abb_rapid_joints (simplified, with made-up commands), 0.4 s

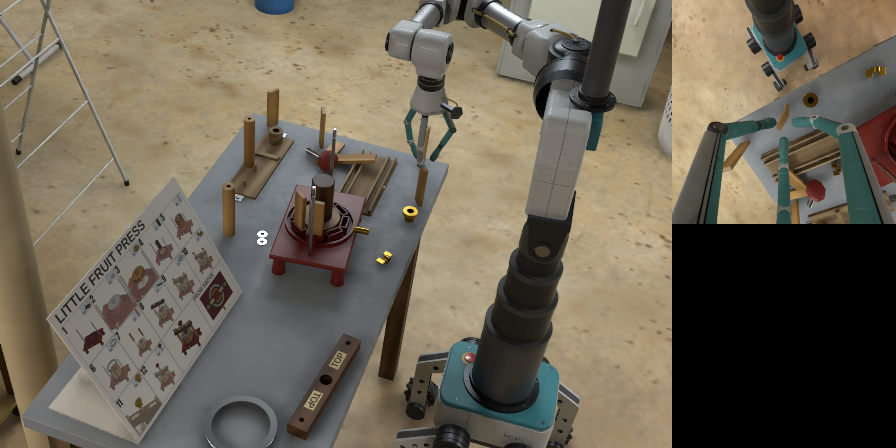R joints 89 47 -82 131 -85 98 -124, 310 -120 139, -6 -3 -100, 87 48 -7, 28, tips 0 -20 199, 18 10 199, -18 10 199. Torso joints 335. Base. Camera 119 1560 1378, 17 -73 -66, -96 -28 7
MoveAbsJ [89.1,46.9,-81.7,131.0,-85.2,98.3,-124.4], v10, fine, tool0;
g_MoveTo 27.7;
Set_thumb [0.0,-20.0,199.3];
Set_index [17.5,10.5,199.4];
Set_middle [-17.6,10.0,199.5];
Set_torso [334.7];
Set_base [0.0,0.0,0.0];

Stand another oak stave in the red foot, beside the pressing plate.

MoveAbsJ [87.5,47.2,-82.7,131.1,-87.6,97.4,-126.8], v30, fine, tool0;
g_MoveTo 25.0;
Set_thumb [0.0,-18.0,199.3];
Set_index [15.5,8.5,199.4];
Set_middle [-15.6,9.0,199.5];
Set_base [0.0,-0.1,0.0];
